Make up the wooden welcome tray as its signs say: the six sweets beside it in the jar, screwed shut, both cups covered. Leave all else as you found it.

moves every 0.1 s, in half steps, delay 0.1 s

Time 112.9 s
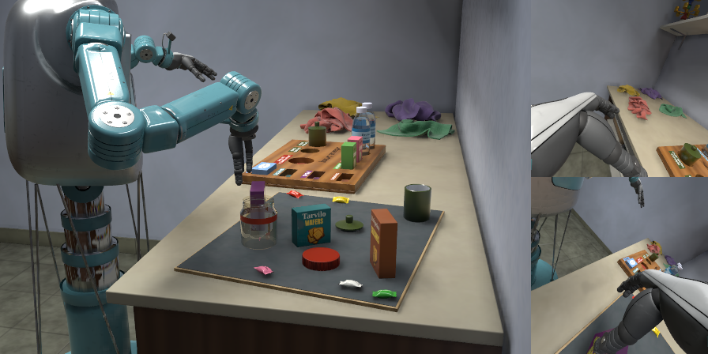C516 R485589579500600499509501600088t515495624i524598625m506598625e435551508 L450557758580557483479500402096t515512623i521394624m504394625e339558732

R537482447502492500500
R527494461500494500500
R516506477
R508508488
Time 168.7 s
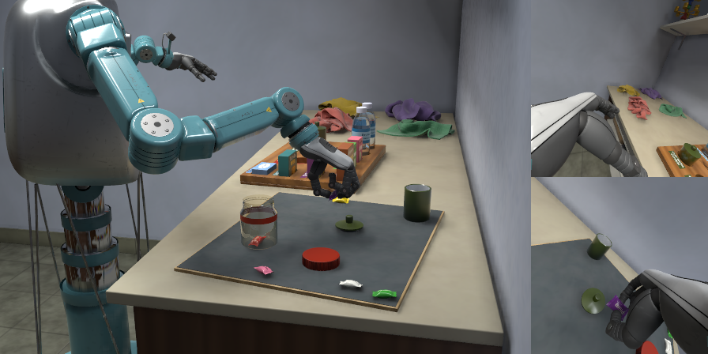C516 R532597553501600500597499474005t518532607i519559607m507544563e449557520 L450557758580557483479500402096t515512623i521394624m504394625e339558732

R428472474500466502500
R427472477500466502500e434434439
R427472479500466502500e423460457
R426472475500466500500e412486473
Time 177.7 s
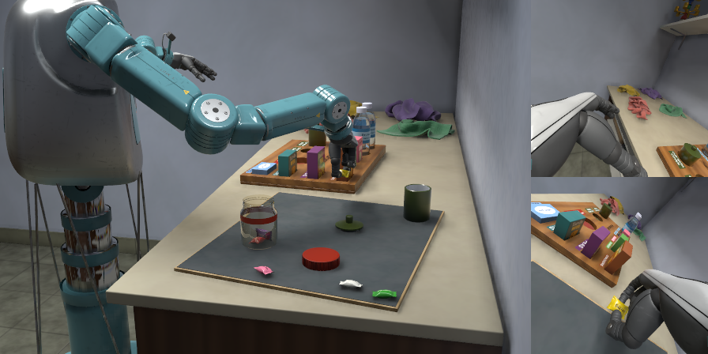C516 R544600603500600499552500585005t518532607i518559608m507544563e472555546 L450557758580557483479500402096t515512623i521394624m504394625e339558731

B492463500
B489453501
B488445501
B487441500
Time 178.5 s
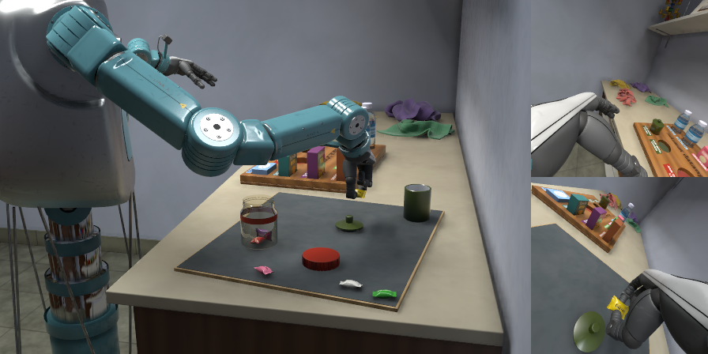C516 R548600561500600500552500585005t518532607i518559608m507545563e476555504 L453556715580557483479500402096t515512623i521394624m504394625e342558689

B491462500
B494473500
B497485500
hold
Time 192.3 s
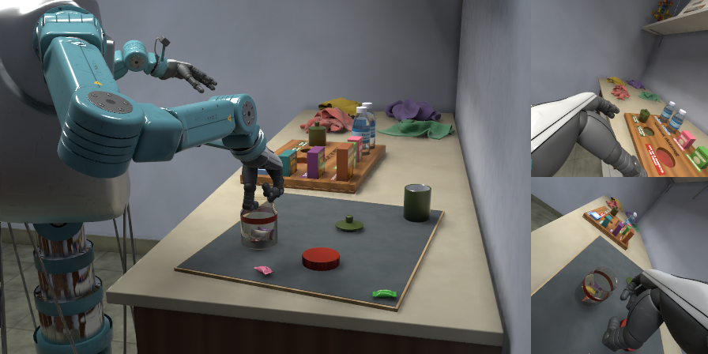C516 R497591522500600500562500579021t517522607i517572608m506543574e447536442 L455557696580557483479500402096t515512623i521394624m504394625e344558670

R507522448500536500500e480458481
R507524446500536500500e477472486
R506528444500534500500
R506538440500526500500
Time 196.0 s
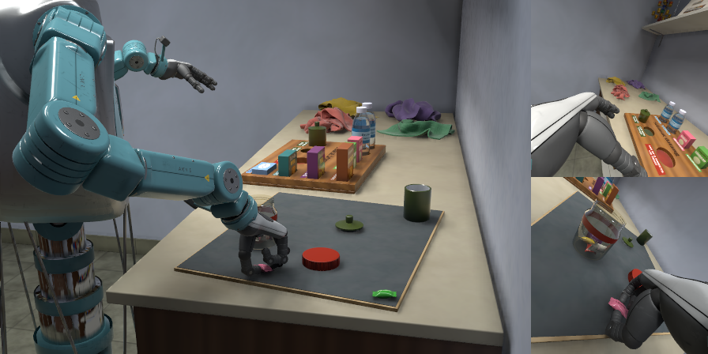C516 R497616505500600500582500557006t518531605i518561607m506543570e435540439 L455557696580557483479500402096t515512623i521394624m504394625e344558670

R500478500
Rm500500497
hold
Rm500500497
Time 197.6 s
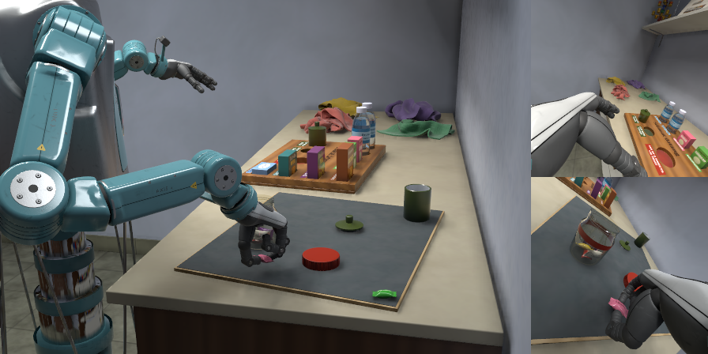C516 R497612505500600500582500557007t518531605i518561608m506545563e418563452 L455556696580557483479500402096t515512623i521394624m504394625e344558670

Re492514514
hold
hold
hold
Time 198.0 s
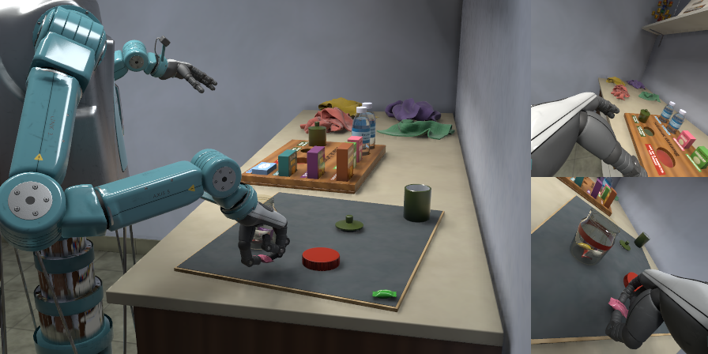C516 R497612505500600500582500557007t518531605i518561608m506545563e415568456 L455557696580557483479500402096t515512623i521394624m504394625e344558670

R500486502500496500500
R499470504500492500500
R499454508500486500500
R499444516500478500500
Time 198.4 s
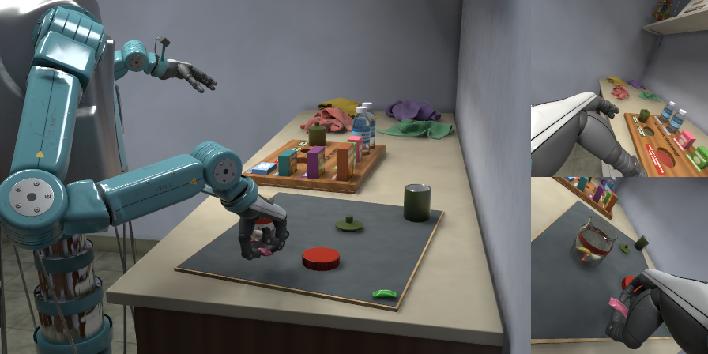C516 R497608506500600500580500560007t518531605i518561608m506545563e417566455 L455557696580557483479500402096t515512623i521394624m504394625e344558670

R499440531500472500500
R497444541500468500500
R497452549500468502500
R496460556500466502500
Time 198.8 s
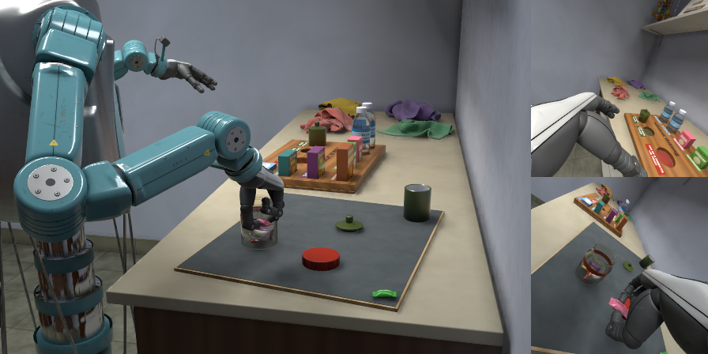C516 R497596513500600499565500576007t518531605i518561608m506545563e425561450 L455557696580557483479500402096t515512623i521394624m504394625e344558670

R497468562502466500500
R497472563502466500500
R495476566500468500500e562508530
R496478568500468500500e562516540
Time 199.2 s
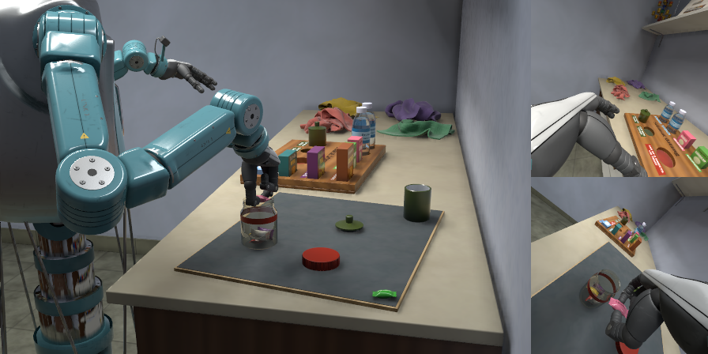C516 R496589525500600499545500589007t518531605i518561608m506545563e439559452 L455557696580557483479500402096t515512623i521394624m504394625e344558670

R496486568502472500500
R497496562502476502500
R497510543500482502500t500501500i501494497
R498518525500488500500
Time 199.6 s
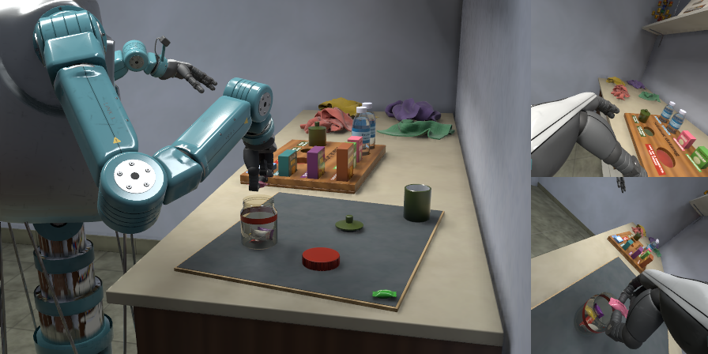C516 R495587539500600500527500596007t518531605i518561608m506545563e451562460 L455557696580557483479500402096t515512623i521394624m504394625e344558670

R499514508
hold
R500500500
hold
hold
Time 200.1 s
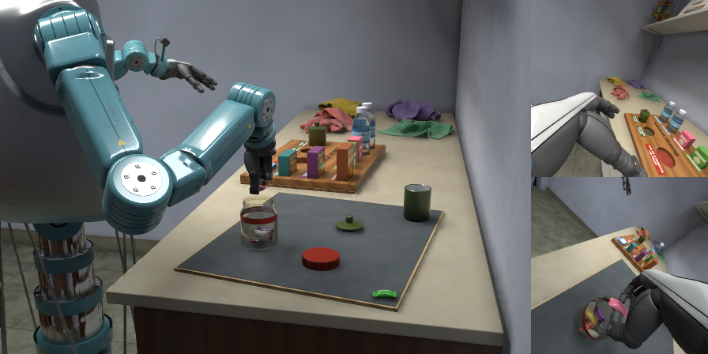C516 R495589541500600500523500597007t518531606i518561608m506545563e452564463 L455557696580557483479500402096t515512623i521394624m504394625e344558670

hold
R500508500
R500514500
R500516500
R502516500i501496498
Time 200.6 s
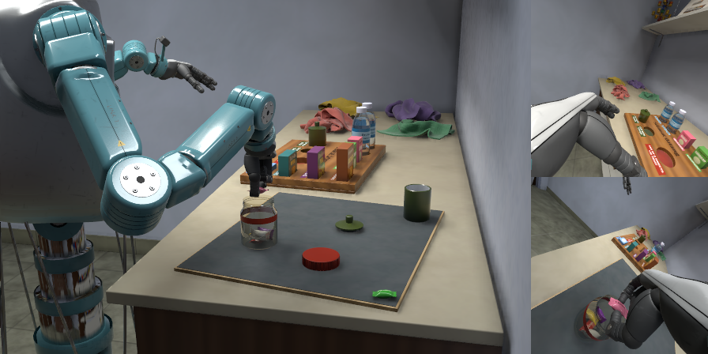C516 R495591541500600500523500597007t518531606i518561608m506545563e451564463 L455557696580557483479500402096t515512623i521394624m504394625e344558670

Rt500501500i500498499
R500504500t500499500i500501500
Rt500498500i500501500
Rt500497500i500501499
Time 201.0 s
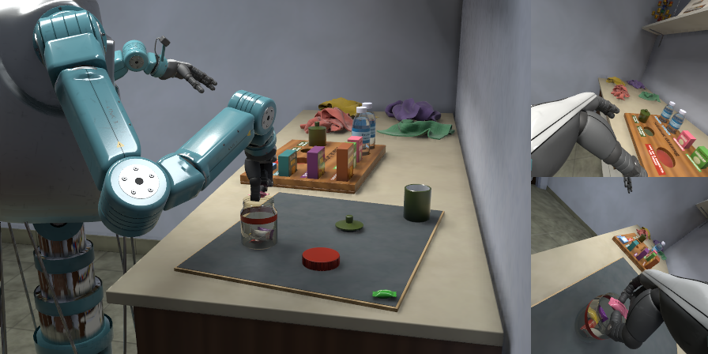C516 R495593541500600500523500597008t518530606i518562608m506545563e451565463 L455557696580557483479500402096t515512623i521394624m504394625e344558670

Rt500497500i500502499
Rt499495500i499506500m500499502
Rt499495500i499508500m500499505
Ri499506500m500500506
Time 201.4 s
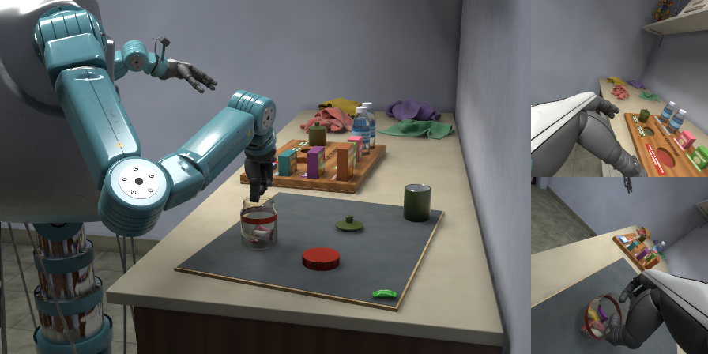C516 R495593541500600500523500597015t518526606i518567608m506545564e450565463 L455557696580557483479500402096t515512623i521394624m504394625e344558670

Rm500500506
R500498500m500500506
R503488495m500499505
R512478488500502500500t499498500i499502500
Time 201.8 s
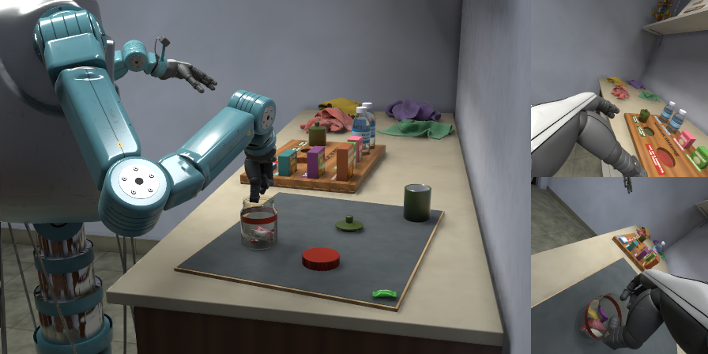C516 R495592541500600500523500597019t517523606i517571607m506544572e451565463 L455557696580557483479500402096t515512623i521394624m504394625e344558670

R531484466500506500500
R547496445500510500500
R561510428500514500500
R569520419500516500500
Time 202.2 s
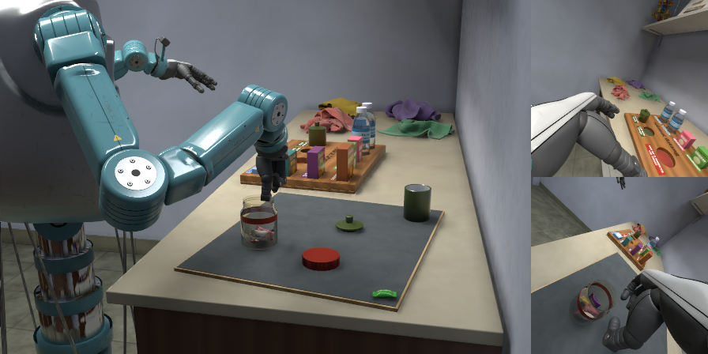C516 R503590532500600500528500596022t516521606i517573607m506544574e451561460 L455557696580557483479500402096t515512623i521394624m504394625e344558670

R573524416500520500500e491490485
R573526416500520500500
R571526417500522500500
R571526417500522498500
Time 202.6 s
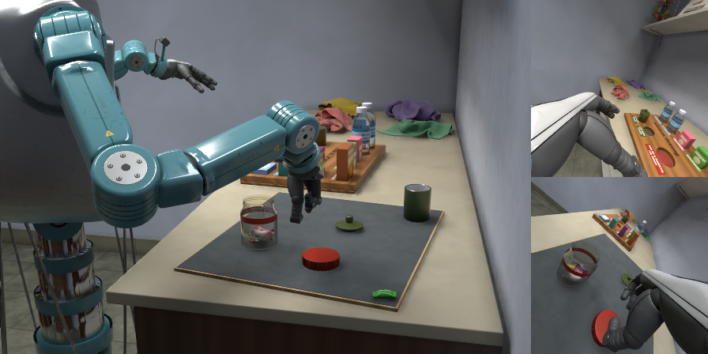C516 R518595515499600500541500591022t516521606i517573607m506544574e450559456 L455557696580557483479500402096t515512623i521394624m504394625e344558670

R571526418498522498500
R573526418498520498500
R573524418498520500500
R571524418500520500500
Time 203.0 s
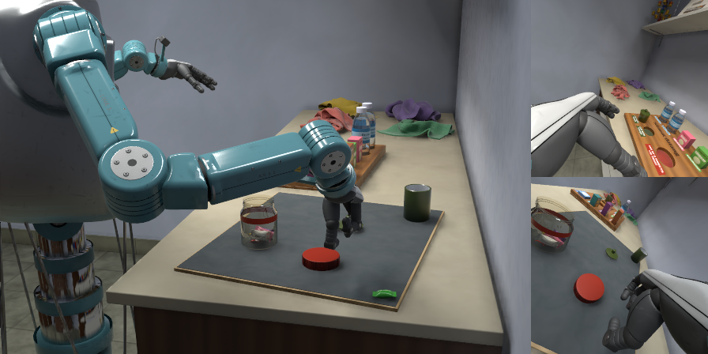C516 R533600497500600500555500584022t516521606i517573607m506544574e453557457 L455557696580557483479500402096t515512623i521394624m504394625e344558670

R567524421500518498500
R562524428498514498500
R549518445498510498500
R534512464498506498500
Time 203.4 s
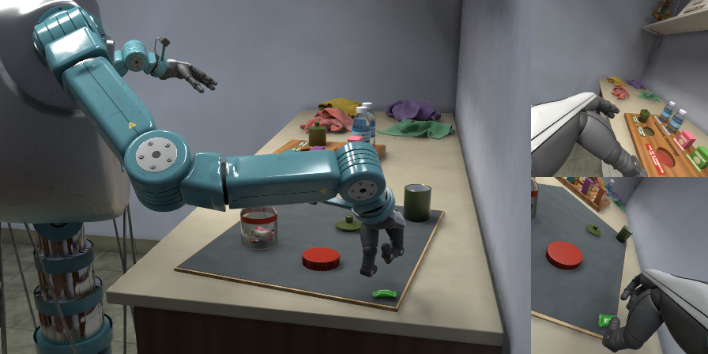C516 R547605481500600501565500576022t516521606i517573607m506544574e462555462 L455557696580557483479500402096t515512623i521394624m504394625e344558670

R517506481
hold
hold
hold
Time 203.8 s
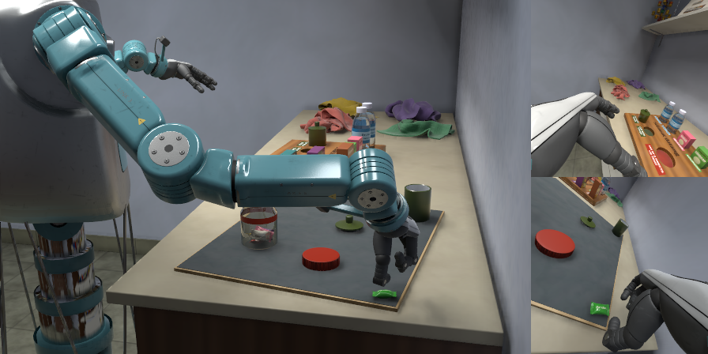C516 R550606477500600500566500575022t516521606i517573607m506544574e466553465 L455557696580557483479500402096t515512623i521394624m504394625e344558670

hold
R499508504500494500500
R495516507500486500500
R490522512500478500500
R486524513500474500500
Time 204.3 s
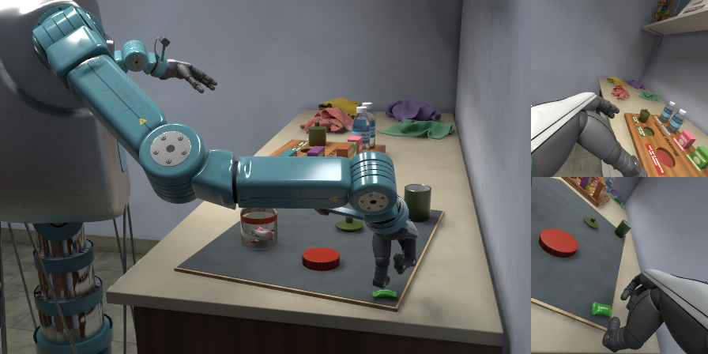C516 R549608478500600500562500578022t516521606i517573607m506544574e467553466 L455557696580557483479500402096t515512623i521394624m504394625e344558670

R490530512500478500500
R493534507500486502500
R496528503
R498520502500498500500
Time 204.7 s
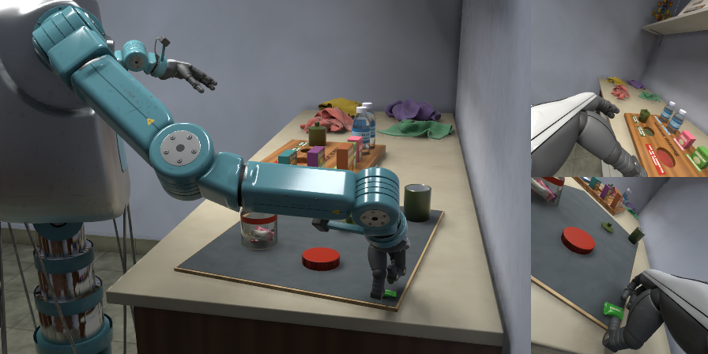C516 R547614480500600500550500587022t516521606i517573607m506544574e470554469 L455557696580557483479500402096t515512623i521394624m504394625e344558670

R500510500
R500504500
hold
R500500500t501503500i501497500
Rt501505500i501495500
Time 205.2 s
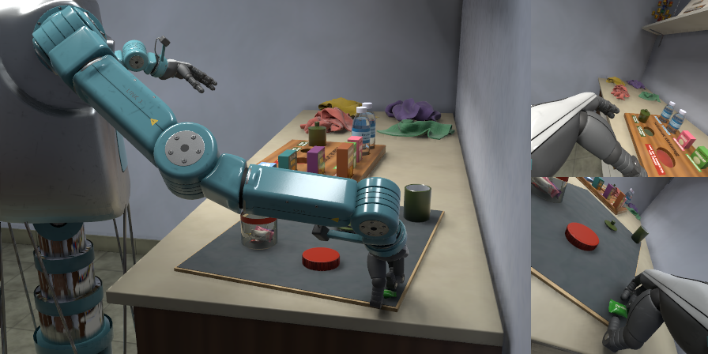C516 R547617481500600500549500587022t516521606i517573607m506544574e471554471 L455557696580557483479500402096t515512623i521394624m504394625e344558670

hold
Ri500495500
Rt500502500i500495500
Ri500495500
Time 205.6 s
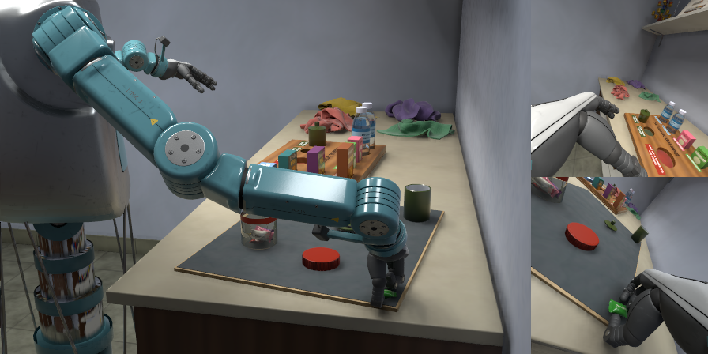C516 R547617481500600500549500587015t517526606i517567607m506544574e471554471 L455557696580557483479500402096t515512623i521394624m504394625e344558670

Rt500502500i500495500
Rt500503500i500495500
Rt500501500i500499500
Rt500501499i500498499
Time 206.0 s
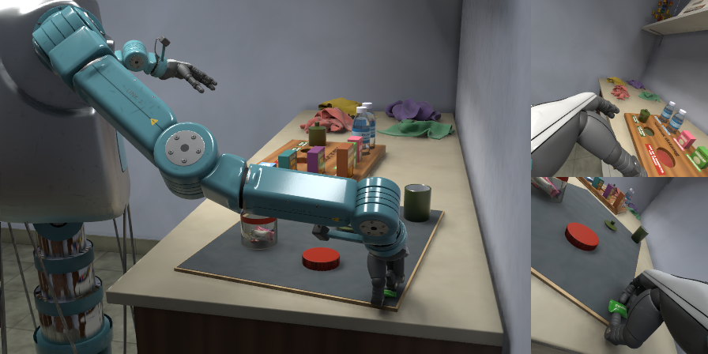C516 R547617481500600500549500587010t517528607i518562608m506544574e471554471 L455557696580557483479500402096t515512623i521394624m504394625e344558670

Rt501503498i501496498m500500497
hold
R500500500t500504499i501495498m500500497
R500492500m500500497
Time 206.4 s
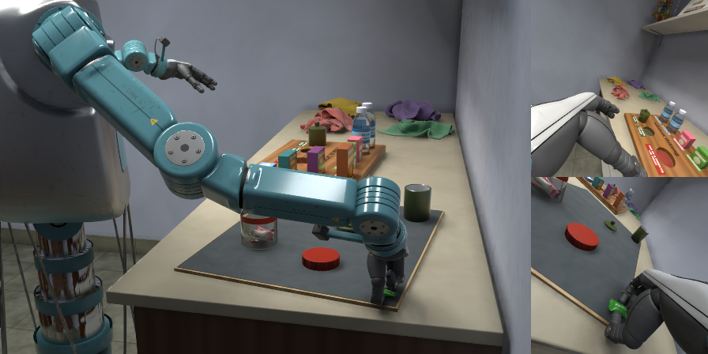C516 R547617481500600500549500587008t518529606i518562607m506544572e471554471 L455557696580557483479500402096t515512623i521394624m504394625e344558670

R500482500m500500497
R500476500i501495498m500500497
R500474500
R500482500m500500497
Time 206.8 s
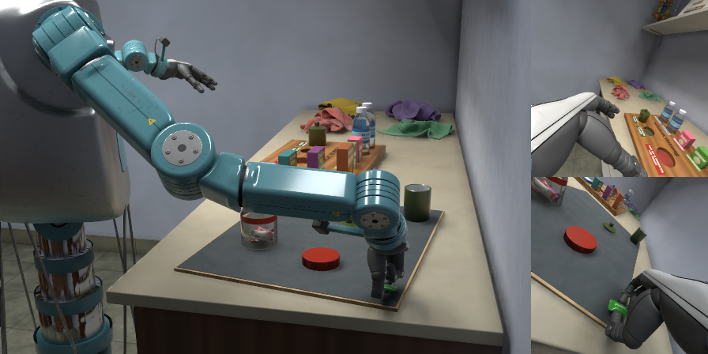C516 R547614480500600500549500587007t518530606i518562608m506544568e470554469 L455557696580557483479500402096t515512623i521394624m504394625e344558670

hold
R500500500m500500497
hold
R500498502
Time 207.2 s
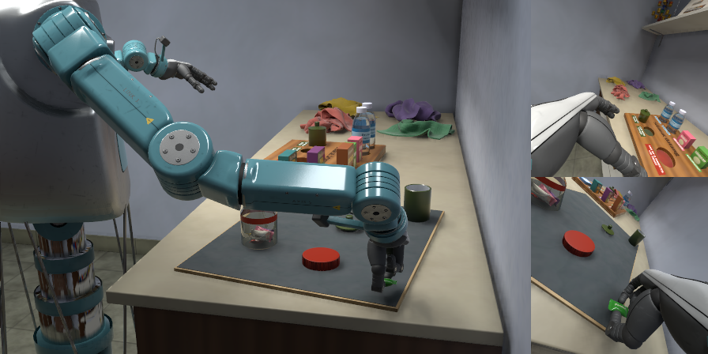C516 R547612480500600500549500587007t518531606i518562608m506544564e469553468 L455557696580557483479500402096t515512623i521394624m504394625e344558670

R497486505500498500500m500501499
R490472512
R473462531500496500500
R454458553500494500500
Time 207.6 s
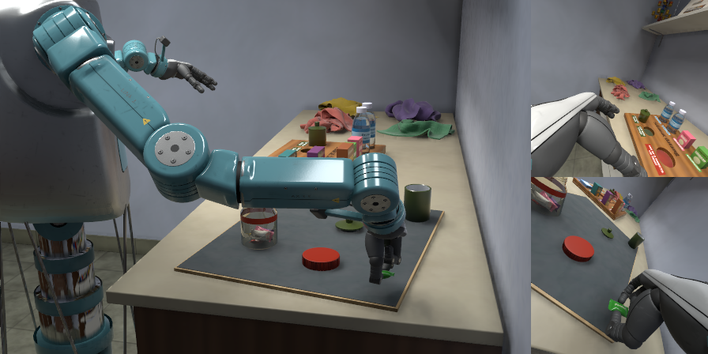C516 R545607482500600500548500588008t518531606i518562608m506545563e468553467 L455557696580557483479500402096t515512623i521394624m504394625e344558670

R441462567500492500500
R434468577500490500500
R431472579502488502500
R431474581502488502500
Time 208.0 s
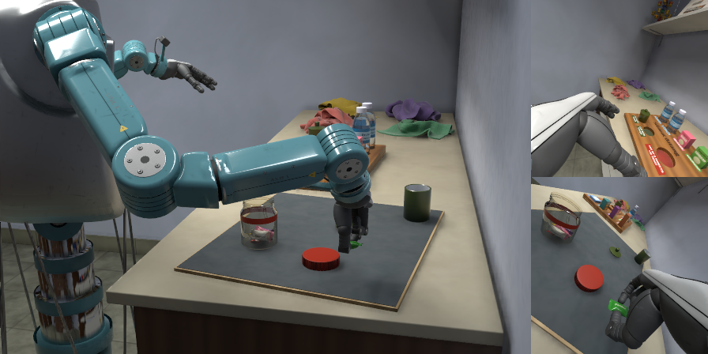C516 R533600497500600499542501591008t518531606i518562608m506545563e458556460 L455557696580557483479500402096t515512623i521394624m504394625e344558670

R431476581502488500500
R431476581502488500500
R431474581500488502500
R431474581500488502500
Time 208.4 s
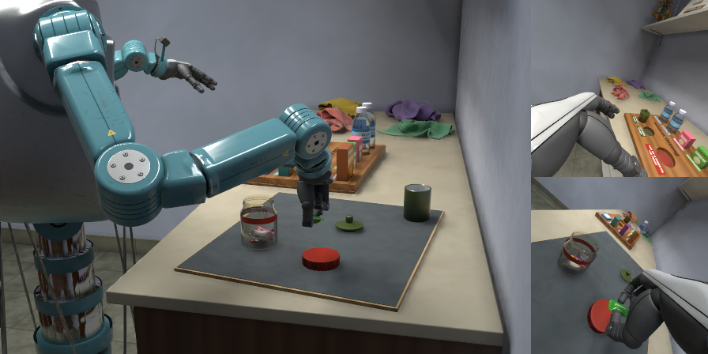C516 R518595514501600500535500594008t518531606i518562608m506545563e451558457 L455557696580557483479500402096t515512623i521394624m504394625e344558670

R431474581502488502500
R431476579502488502500
R436478576500490500500
R443484569500492500500
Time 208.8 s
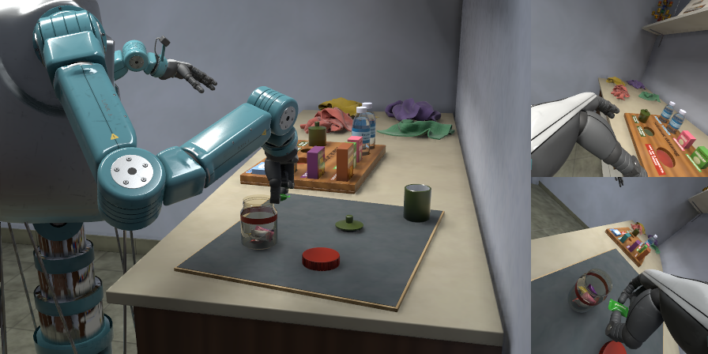C516 R503589531500600500527500596008t518531606i518562608m506545563e451560459 L455557696580557483479500402096t515512623i521394624m504394625e344558670

R456496552
R471506533502496502500
R486506515
hold
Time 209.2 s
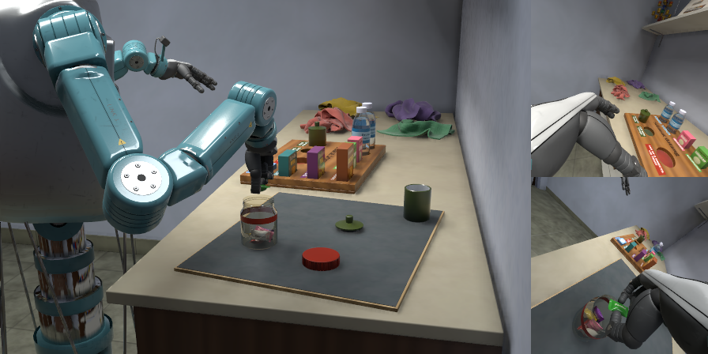C516 R495589541500600500523500597008t518531606i518562608m506545563e452564463 L455557696580557483479500402096t515512623i521394624m504394625e344558670

hold
hold
R500508500
R500516500
R500518500
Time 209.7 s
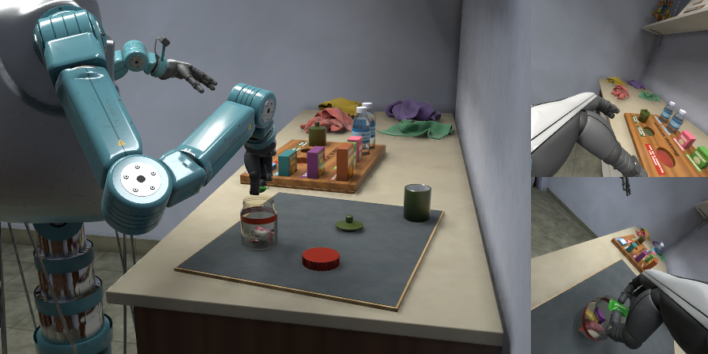C516 R495590541500600500523500597008t518531606i518562608m506545563e452564463 L455557696580557483479500402096t515512623i521394624m504394625e344558670

R502516500t499501499i500496498
R502512500t500501500i500498500
R500504500t500499500i500501500
Rt500498500
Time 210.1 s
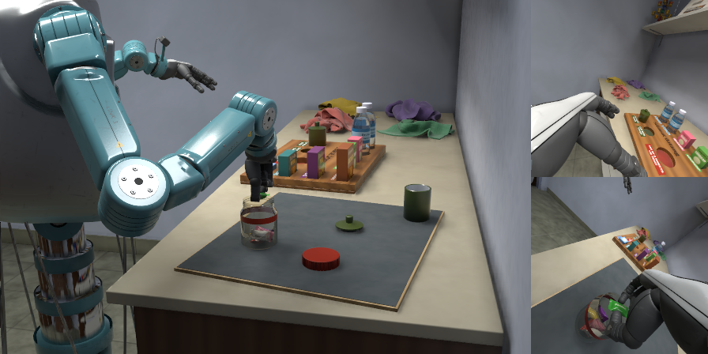C516 R495593541500600500523500597008t518530607i518562609m506545563e450565463 L455557696580557483479500402096t515512623i521394624m504394625e344558670

Rt500497500i500502499
Rt500497500i500503500
Rt499495501i499506500m500499503
Rt499495500i499507500m500499507
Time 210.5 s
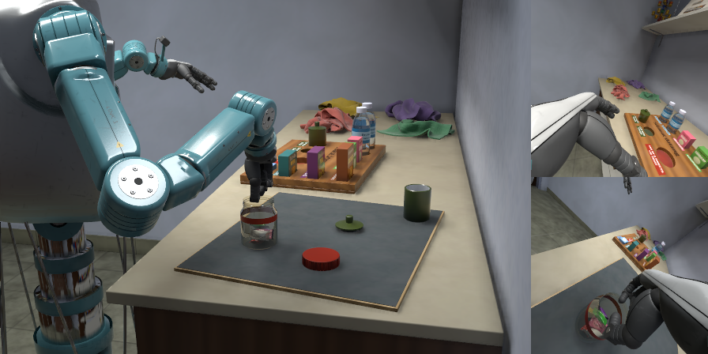C516 R495593541500600500523500597013t518527607i518565608m506545563e450565463 L455557696580557483479500402096t515512623i521394624m504394625e344558670

Rm500498507
Rm500500506
Rm500500504
R500494500m500501503
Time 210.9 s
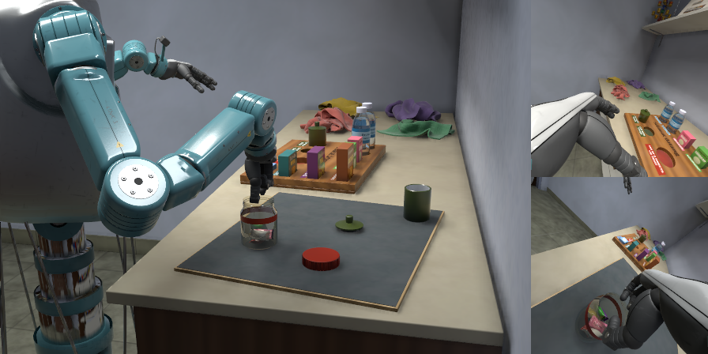C516 R495593541500600500523500597020t517523607i517571608m506543571e450565463 L455557696580557483479500402096t515512623i521394624m504394625e344558670

R500486500
R500482500m500500501
R500484500e505502505
R500490500
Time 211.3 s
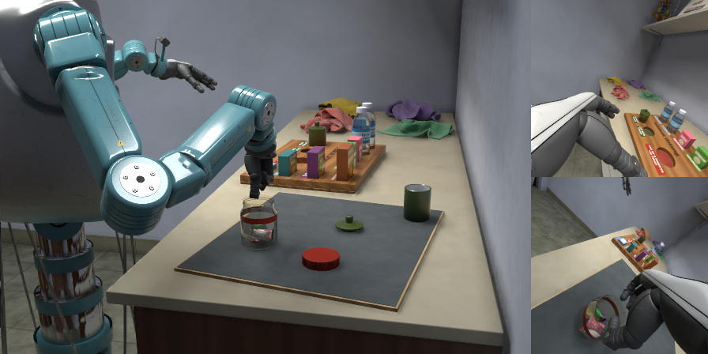C516 R495590541500600500523500597020t517522607i517571608m506543574e451564463 L455557696580557483479500402096t515512623i521394624m504394625e344558670

hold
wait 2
Rt500500501i500501502m500500501
Rt501495508i500508510m499501512
Rt502483516i501521516m498513534
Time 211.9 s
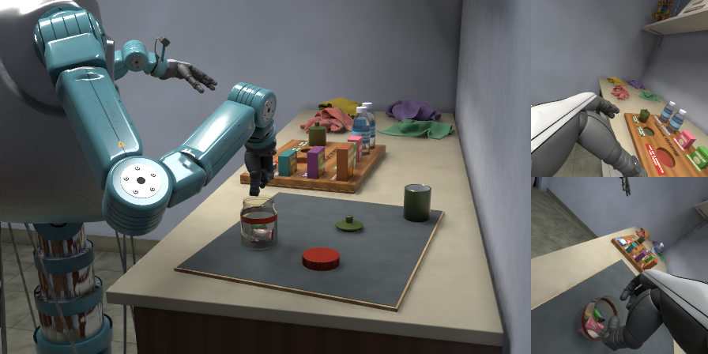C516 R495589541500600500523500597021t517522608i517573610m506543575e452565463 L455557696580557483479500402096t515512623i521394624m504394625e344558670

Rt499472515i504528513m499544547
Rt500473508i506523505m501557536
Rt498482500i506511499m502543514
Rt498492498m502525501
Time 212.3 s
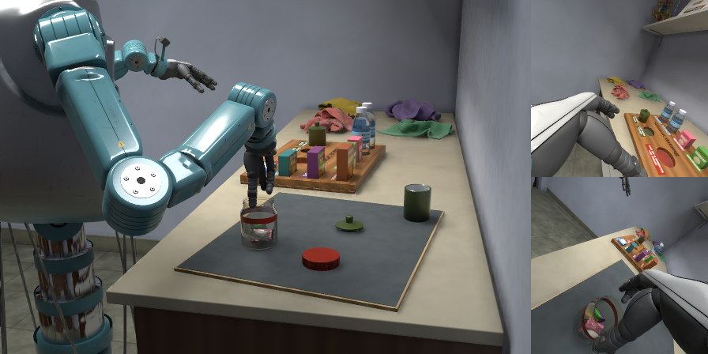C516 R495589541500600500523500597090t517493624i521604625m505591626e452565463 L455557696580557483479500402096t515512623i521394624m504394625e344558670

Rt498497499
Ri501504499
hold
hold
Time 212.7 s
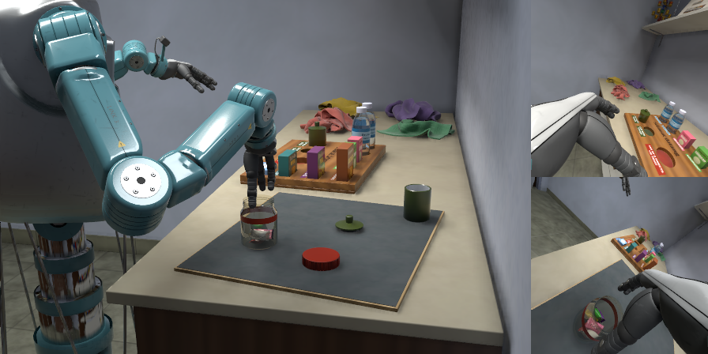C516 R495589541500600500523500597096t516488623i524603625m507606625e452565463 L455557696580557483479500402096t515512623i521394624m504394625e344558670

R500494500
R500486500t500502501i500499500m500499500
R498482500t500507502i500494501m500495500
R496482501i500495500
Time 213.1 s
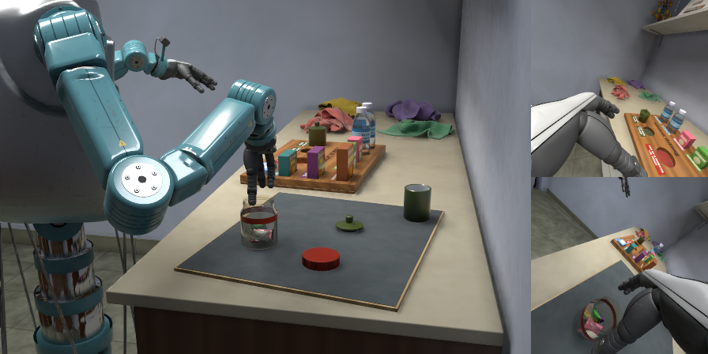C516 R495587541500600500523500597096t515489623i524602625m507606625e452564463 L455557696580557483479500402096t515512623i521394624m504394625e344558670

R496488499i500499499m500495500
Ri500503498m500496500
Ri500504498
Ri500506498m500499500
